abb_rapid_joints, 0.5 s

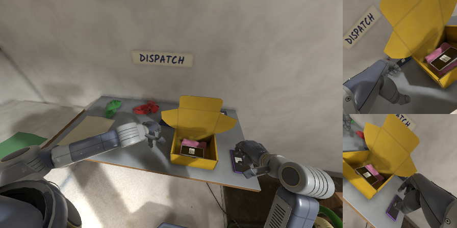R joints 29 9 -14 132 23 -94 -16, 422 -218 203, 20 5 -98, 95 22 21, 15, tips 15 26 124, 15 67 125, 7 44 74, -10 41 66, -22 39 59. L joints 60 69 -96 119 31 -68 57, 479 163 174, 14 -1 -99, -98 13 -14, 77, tips 15 -1 124, 21 -93 125, 4 -93 125, -13 -93 122, -28 -93 108. Torso joints 617. Base. Head 10 42. Camera 115 14 684, 73 13 -67, 17 -98 0
T_ROB_R: MoveAbsJ [29.5,9.3,-14.0,131.7,22.8,-94.4,-15.9], vmax, fine, tool0;
T_ROB_R: g_MoveTo 14.5;
T_ROB_R: Set_thumb [15.0,25.9,124.2];
T_ROB_R: Set_index [15.2,67.2,125.2];
T_ROB_R: Set_middle [6.6,43.6,74.2];
T_ROB_R: Set_ring [-10.1,40.6,65.9];
T_ROB_R: Set_little [-21.6,39.2,59.3];
T_ROB_L: MoveAbsJ [59.9,68.6,-96.2,119.1,31.5,-68.2,57.3], vmax, fine, tool0;
T_ROB_L: g_MoveTo 76.5;
T_ROB_L: Set_thumb [14.9,-1.0,124.5];
T_ROB_L: Set_index [21.2,-92.5,125.4];
T_ROB_L: Set_middle [3.9,-92.6,125.2];
T_ROB_L: Set_ring [-12.5,-93.1,121.9];
T_ROB_L: Set_little [-27.7,-93.3,107.7];
Set_torso [616.6];
Set_base [0.0,0.0,0.0];
Set_head [10.0,42.1];

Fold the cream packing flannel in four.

T_ROB_R: MoveAbsJ [29.1,9.2,-14.3,131.9,21.8,-94.1,-15.4], vmax, fine, tool0;
T_ROB_R: g_MoveTo 14.1;
T_ROB_R: Set_thumb [15.1,26.0,124.2];
T_ROB_R: Set_index [15.0,67.0,125.2];
T_ROB_R: Set_middle [5.7,43.2,73.9];
T_ROB_R: Set_ring [-10.1,40.6,65.7];
T_ROB_R: Set_little [-20.9,39.4,58.8];
T_ROB_L: MoveAbsJ [60.1,68.5,-96.3,119.0,31.4,-68.0,57.2], vmax, fine, tool0;
T_ROB_L: g_MoveTo 76.2;
T_ROB_L: Set_middle [3.9,-92.5,125.3];
T_ROB_L: Set_ring [-12.5,-92.7,121.8];
T_ROB_L: Set_little [-27.5,-93.4,108.2];
Set_base [9.3,63.9,0.1];
